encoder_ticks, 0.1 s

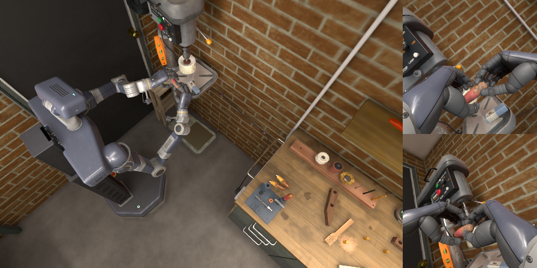R joints 17 28 -12 101 92 -43 -7, 549 -73 272, 27 96 -1, 70 -19 69, 13, tips 15 34 124, 21 60 126, 4 62 126, -13 55 122, -28 57 109. L joints 7 72 -55 107 4 -85 48, 557 -38 273, 69 -13 -71, -69 20 -70, 38, tips 15 -20 124, 21 -73 126, 4 -74 126, -12 -73 121, -27 -76 109. Torso joints 519. Base. Camera 126 -747 1295, 29 33 -90, 73 -68 -1
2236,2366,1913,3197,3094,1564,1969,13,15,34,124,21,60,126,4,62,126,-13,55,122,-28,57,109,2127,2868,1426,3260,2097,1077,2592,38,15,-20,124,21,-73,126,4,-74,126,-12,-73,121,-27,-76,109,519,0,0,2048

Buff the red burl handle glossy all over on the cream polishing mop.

2223,2371,1934,3167,3177,1542,1831,0,17,54,116,20,48,121,5,52,122,-13,55,122,-28,57,109,2101,2910,1497,3203,2223,1020,2549,39,15,-20,124,21,-74,126,4,-74,126,-12,-73,121,-27,-76,109,519,0,0,2048
